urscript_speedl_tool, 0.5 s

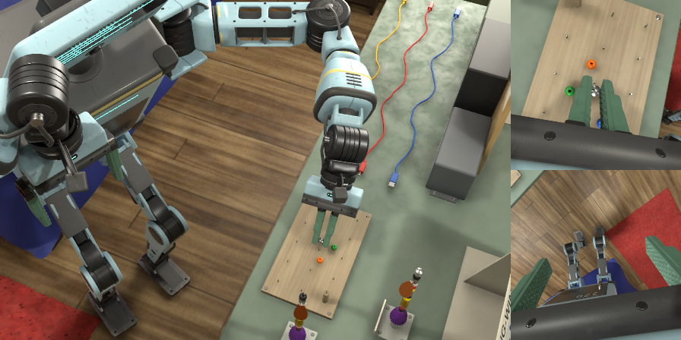R -256 735 497, 0 100 0, -75 0 -66, 110. L 130 1100 631, -20 81 -55, -94 0 34, 11. Base. Camera 1142, 0 81 59, 100 1 0

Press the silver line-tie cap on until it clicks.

speedl(in_tool([0.000, 0.000, 0.000, 0.00, 0.00, 0.00]), a=5) # right
rq_move(0) # right
speedl(in_tool([0.115, 0.006, -0.037, 0.28, 0.00, -0.40]), a=5) # left
rq_move(255) # left
set_base([0.000, 0.000, 0.000])
